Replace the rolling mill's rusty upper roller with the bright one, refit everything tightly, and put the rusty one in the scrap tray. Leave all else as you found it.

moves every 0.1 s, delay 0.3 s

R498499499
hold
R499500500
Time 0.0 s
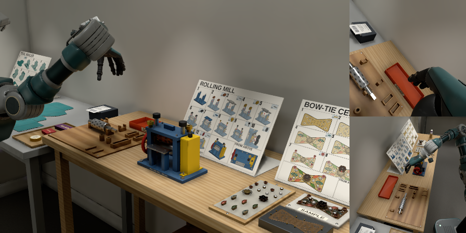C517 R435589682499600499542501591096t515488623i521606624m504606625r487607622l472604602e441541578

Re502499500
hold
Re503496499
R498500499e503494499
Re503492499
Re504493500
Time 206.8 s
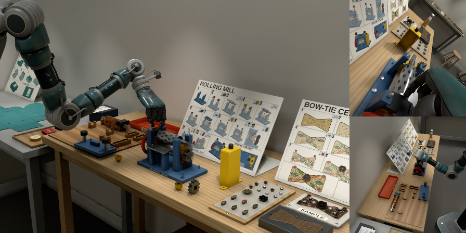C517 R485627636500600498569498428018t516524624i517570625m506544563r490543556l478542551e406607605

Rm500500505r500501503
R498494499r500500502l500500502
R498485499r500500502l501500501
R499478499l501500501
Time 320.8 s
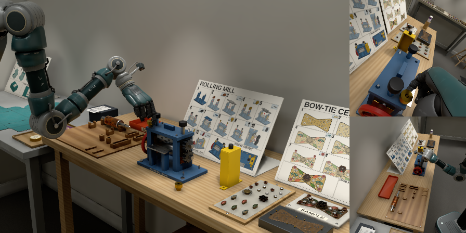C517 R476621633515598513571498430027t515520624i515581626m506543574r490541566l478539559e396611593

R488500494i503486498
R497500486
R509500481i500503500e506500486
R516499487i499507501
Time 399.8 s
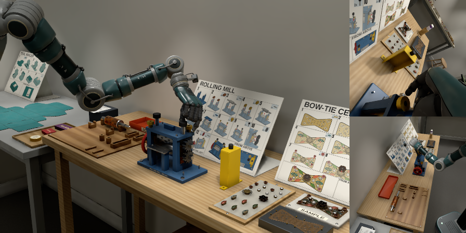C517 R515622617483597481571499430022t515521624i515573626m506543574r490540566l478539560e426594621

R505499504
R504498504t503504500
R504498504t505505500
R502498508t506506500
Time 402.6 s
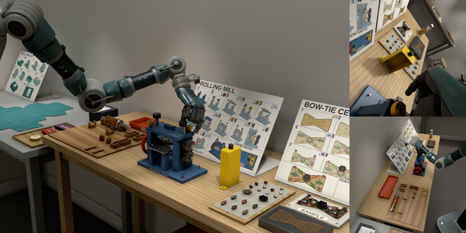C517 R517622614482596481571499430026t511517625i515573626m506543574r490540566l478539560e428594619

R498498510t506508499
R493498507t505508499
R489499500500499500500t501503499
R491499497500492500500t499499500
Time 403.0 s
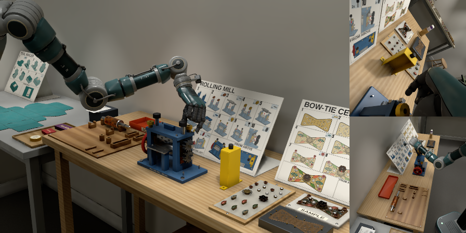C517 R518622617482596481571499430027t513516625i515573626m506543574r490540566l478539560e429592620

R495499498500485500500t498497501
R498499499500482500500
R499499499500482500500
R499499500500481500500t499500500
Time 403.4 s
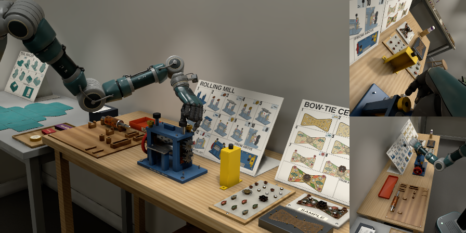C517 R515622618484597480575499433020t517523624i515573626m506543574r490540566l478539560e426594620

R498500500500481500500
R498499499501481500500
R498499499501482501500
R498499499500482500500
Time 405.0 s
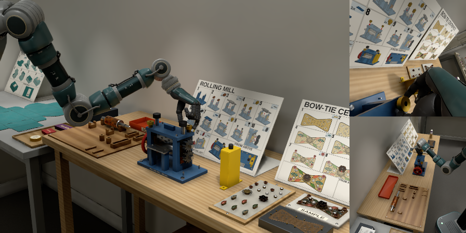C517 R515622618498596473600500492013t515527625i515566626m506543574r490540566l478539560e418603606

Rt503530489i505473488m500500497
Rt503532487i505471487m500500497r500500497l501500497
Rt503531488m500500497r500500497l501500497
Rt505530488m500500497r500500497
Rm500500497r500500497l500500498
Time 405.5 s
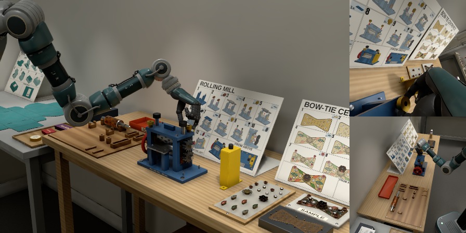C517 R515622618498596473600500491010t515529624i515563625m506543572r490540564l479540558e418603606

Rm500500497r500500497l500500498
hold
Rt507529488m500500497r500501497l500501498
R499499501501507500500
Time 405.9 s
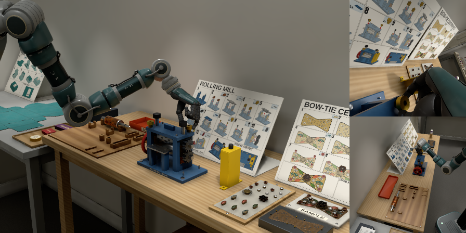C517 R515622618498596473600500491008t513530624i518563625m506543568r490540561l479540555e418603606

R499499501501514500500
R500499502500518500500m500501498r500501499l500501499
R500499502500518500500
R500499502500518500500
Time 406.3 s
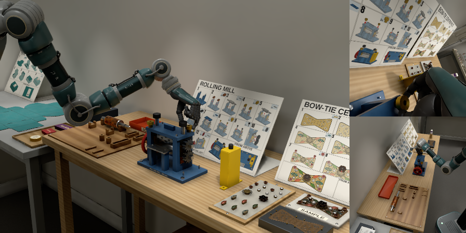C517 R515622618496597474599500484008t514531624i518563625m507543564r490541557l478540552e418603607

R500499501500519500500t510529488m500501500r500502499l500501499
R500499501500519500500
R500499501500519499500
R500499501500519499500
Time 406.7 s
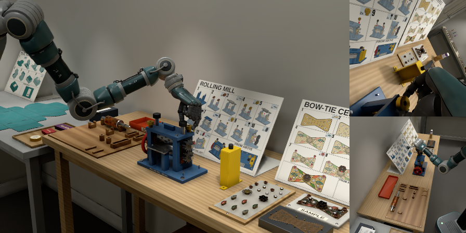C517 R515622618490596476591499459008t512530624i518563625m507544563r490541557l478541552e421600614

R500499501501519500500t512530488r499500500
R501499501501519500500
R501499501500518500500
R501499502500514500500t514530488i502473488
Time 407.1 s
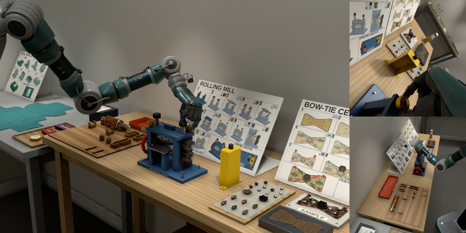C517 R515622618485597479577498436008t511531624i519562625m506545563r490543556l478542551e424596619

R501498501500509499500
R500498501500507499500
R499499500500499500500t516530487i504475489
hold
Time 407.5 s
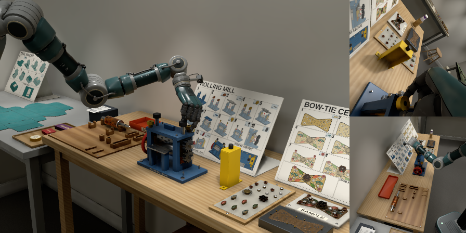C517 R515622618480597483561498421008t511530624i517562625m506545563r490543556l478542551e429591623

hold
hold
hold
R499500500500500500500
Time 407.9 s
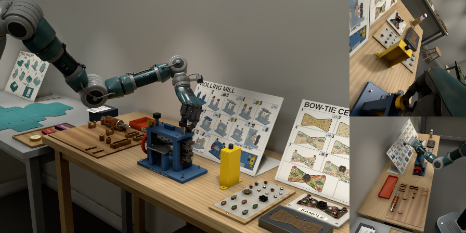C517 R514622617480596483561498421008t513531624i516562625m507545563r490543556l478542551e429591623

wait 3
Rt512525490i503478491
Rt505511497i501490497
Rt500499500i501500500
Ri500501500
Rt501499500i500501500
Rt502499500i500502500
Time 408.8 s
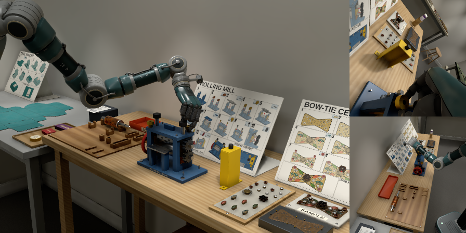C517 R514622617480596482562498421008t514530624i516562625m507545563r490543556l478542551e429591623

Rt502496500i500504500m500500501
Rt502490500i500510500m500499505r500499502l500500503
Rm500498507r500498506l500499504
Rt501495500i500504500m500499507r500499504l501497506
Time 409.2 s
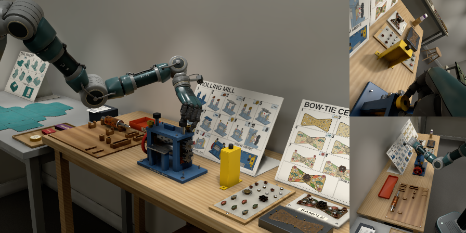C517 R515622618480596482561498421012t513528624i516565625m507545563r490543556l478542551e429591623

R499498499i499501500m500500506r501497504l501498503
R501493500r501498504l500500502
R503487502l500500502
R504481503r500500502
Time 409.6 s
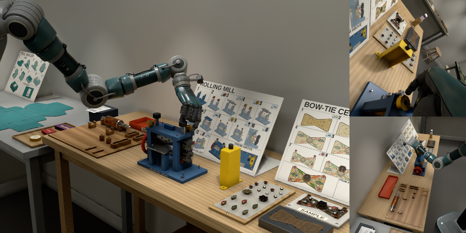C517 R515622618480596483561498421025t515519624i516574625m507543570r490541560l478541555e429591623

R505477504m500500501r499501502l501499502
R505477504
R503481503r500501501
R501488501
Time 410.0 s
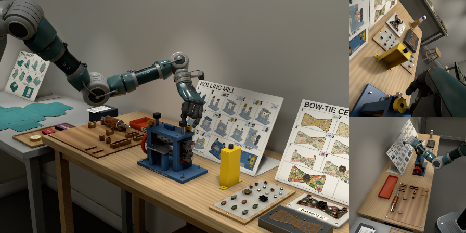C517 R516618619480596482561498421025t515519624i515575625m507544574r491539564l478540558e431589624

hold
hold
hold
Ri500501500
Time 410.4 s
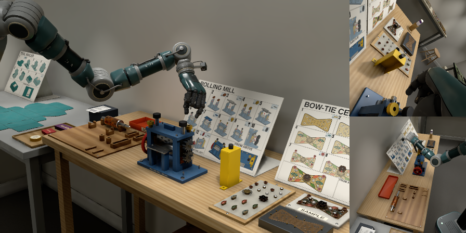C517 R518610620480596482561498421025t515519624i515575625m507544574r490540566l479539559e434586626

Rt500495502i501507502m499500508
Rt500484502i504518502m498506528
Rt500475500i505524500m499532545
Rt500476498i506522497m499554539
Rt500485497i505513497m499552520
Rm502532503
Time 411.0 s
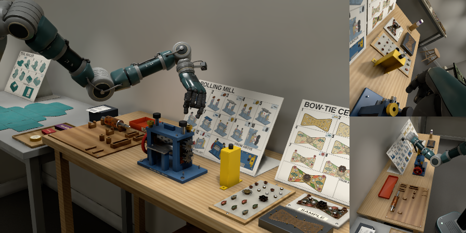C517 R518610620480596482561498421037t515512626i516584627m506543587r490540566l479539559e434585626

Rm502513499
hold
R501499497501498500500t500504501i500496501m501494500
R506498492502491500500t500510501i500490501m500488500
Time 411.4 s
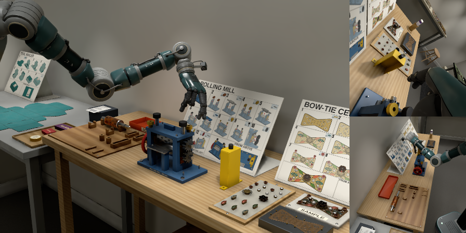C517 R518610620480596482561498421096t515488623i523606624m504602626r490540566l479539559e434585626

R510498487503485499500t500512501i500488501m500487500
R512498484503482499500t500507501i500497500m500498500
R512499483503481500500t500501500i501500500m500499500
R513498484504480500500t500502500i500499500m500499500
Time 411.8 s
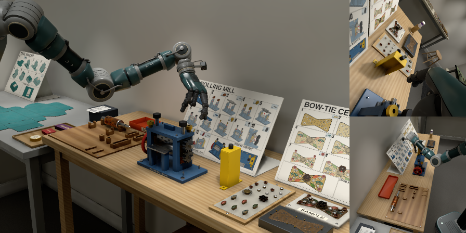C517 R520610619481597483565499424092t515493624i523600625m506599625r490540566l479539559e434586625

R513498484504480500500t500513501i500493501m500492500r500500499l500500499
R512498484503481499500t500501500i500500499m500499500r499500500l500500501
R512499484503481499500t500500499i500501500m500499500
R512499484504481499500t500510499i500495500m500495499r500500499l500500499
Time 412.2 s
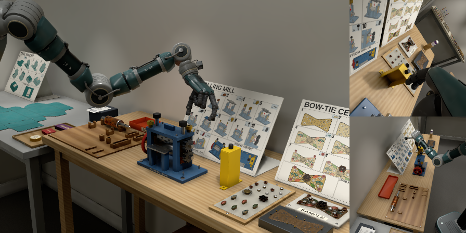C517 R526610613485597483584503445080t515499625i524595626m506594625r490540566l479539559e434590618

R512500484504481500500t500499500i500498500m500501500r501500500l501500500
R512500485504481500500t500496500
R512501485503481499500r500500501l500500501
R511503485503481499500m500501500
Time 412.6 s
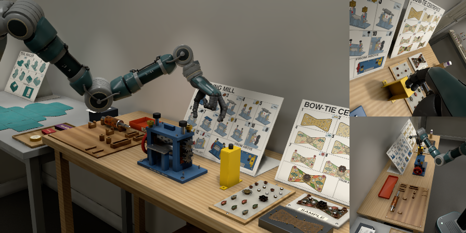C517 R532609606491598484596505472069t515506624i524592626m506589625r490540566l478539560e436591611

R511504485504481500500
R511505486504481500500
R511506486503481499500
R510507487503481499500
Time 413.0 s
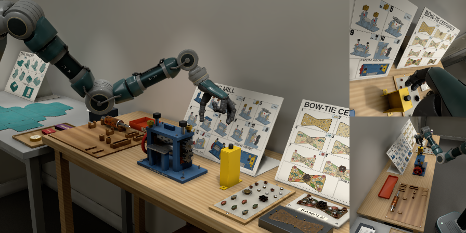C517 R538610600495599487600505500074t515503624i524591625m506592625r490540566l479539560e439591604

R509508487504481500500
R509508488504481500500
R509510488504481500500
R509511488503481499500
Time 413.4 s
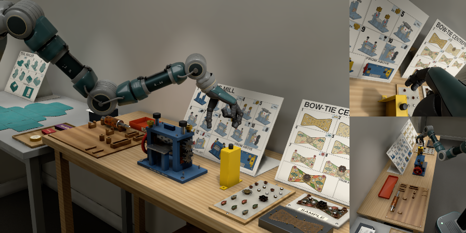C517 R543613595498600491596505528074t515502624i524592625m506592625r490540566l478539560e443589596

R509511489503481499500
R509511489503482500500
R506509491503485500500
R502504495502492499500
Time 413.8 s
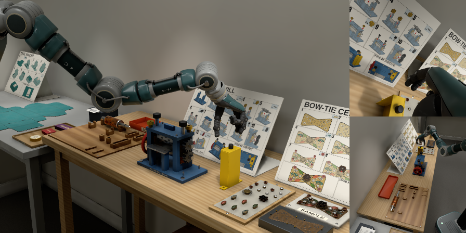C517 R548618590499600496584503554074t515502624i524592625m506592625r490540566l478539560e449584588

hold
hold
hold
hold
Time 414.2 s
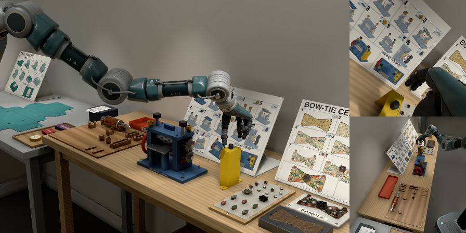C517 R551622586500600500571500571074t515502624i524592625m506592625r490540566l478539560e455576581

R498506501500501500500
R498513502499502500500
R498520502499502501500
R498522501500502500500
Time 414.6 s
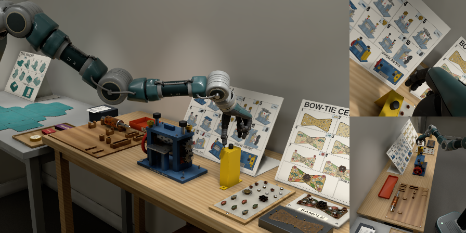C517 R551622587500600500571500571074t515502624i524592625m506592625r490540566l478539560e455576581

R498520500
R498516500
R498507500
hold
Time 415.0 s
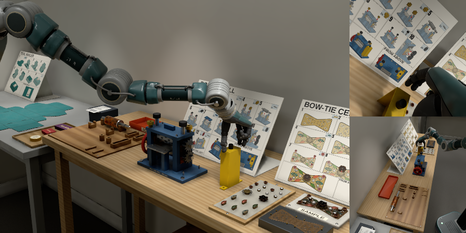C517 R551629587500600499573501569074t515502624i524592625m506592625r490540566l478539560e455577582

hold
R498499500
hold
hold
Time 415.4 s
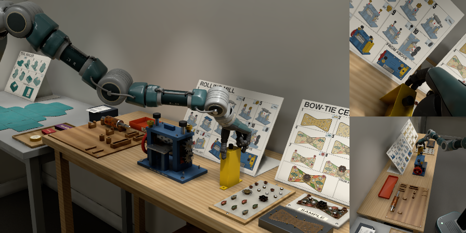C517 R551634587500600499573500568074t515502624i524592625m506592625r490540566l478539560e455577581

hold
hold
R497498501
hold
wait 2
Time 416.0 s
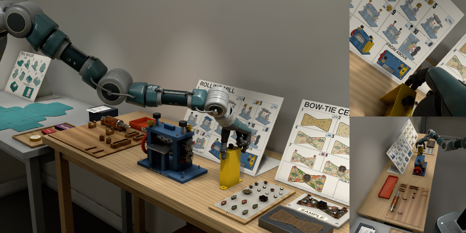C517 R551634587500600499573500568074t515502624i524592625m506592625r490540566l478539560e455577581

Rt500505500i500495500m500495500
hold
Rt500505500i500495500m500495500
Rt500501500i500495500m500495500
Rt500499500i500495500m500495500
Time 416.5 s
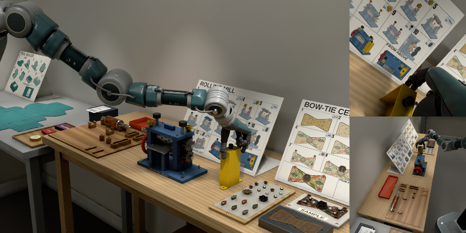C517 R551634587500600499573501568069t515505624i524589625m506589625r490540566l478539560e455577581

Ri500495500m500495500
Ri500495500m500495500
Ri500495500m500501500
Ri500495500m500502500
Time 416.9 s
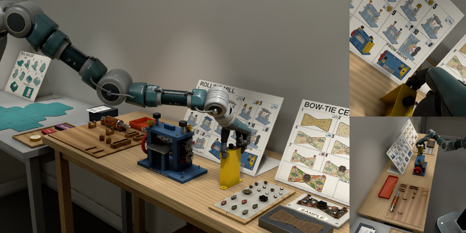C517 R551634587500600499573500568062t515506624i524582625m506583625r490540566l478539560e455577581

Rt500509500i500497500m500496500r500500499l500500499
Rt501519499i499494499m500491498r500500497l501500497
Rt501527497i499490498m500488497
Rt502524498r500500497l501501497
Rt501525497i499487498m500488498r500500497
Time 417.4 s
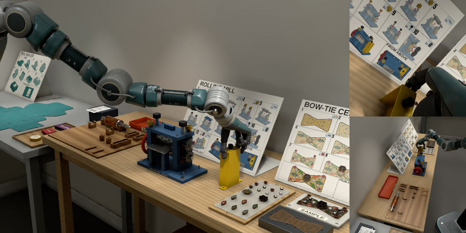C517 R551634587500600499573501568060t515505624i524579626m506581625r490540566l478539560e455577581

Rr500500497l500500498
R497498500r500500497l500500498
hold
Rt502525497r500501497l500501498
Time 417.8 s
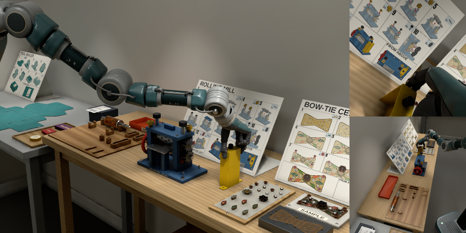C517 R551634587500600499573501568057t515508624i524579625m507580625r490540562l479540556e455577581

R498494500
R497486500m499488497l500501498
R492479503r499501499l500501498
R482477507
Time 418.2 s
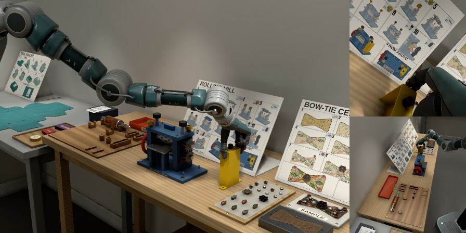C517 R551634587500600499573501568056t515508624i524579625m507580625r490540558l479541553e454577581

R472484511500499500500
R465493515r500501499e477525514
R462499516500498501500e474525515
R462500516e473523513
